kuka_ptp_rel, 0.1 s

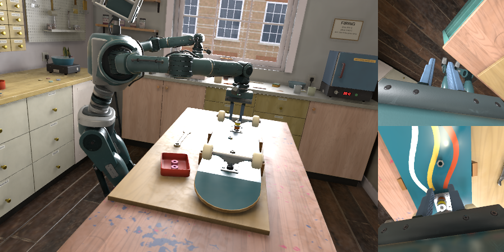R joints 100 51 -102 76 -83 88 -42, 539 -356 148, 0 0 -100, -91 40 0, 31. L joints 100 51 -86 80 -85 103 -147, 519 329 233, -1 0 -100, 5 -100 0, 26. Torso joints 418. Base. Camera 48 -1445 492, 24 91 -32, 97 -22 10

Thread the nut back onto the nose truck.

R: PTP_REL {A1 -1.42, A2 1.60, A3 -0.28, A4 0.89, A5 -0.71, A6 -1.47, A7 -3.58}
L: PTP_REL {A1 -0.03, A2 -0.04, A3 -0.01, A4 -0.09, A5 -0.01, A6 -0.02, A7 -0.06}
